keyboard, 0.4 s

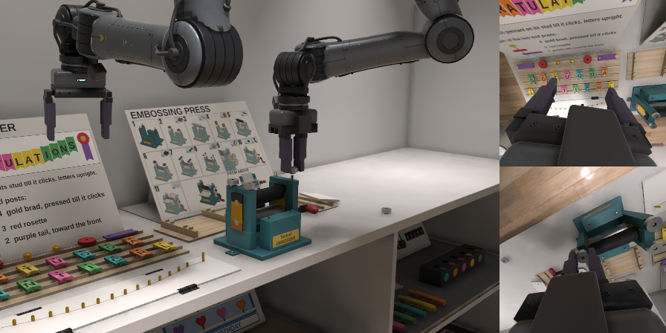R 94 244 1217, 0 100 0, -87 0 -50, 23. L -337 160 1120, -7 99 7, 88 3 46, 94. Base. Camera 413, 0 20 98, 100 -1 0

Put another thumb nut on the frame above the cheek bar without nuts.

R> f5 w1 x23
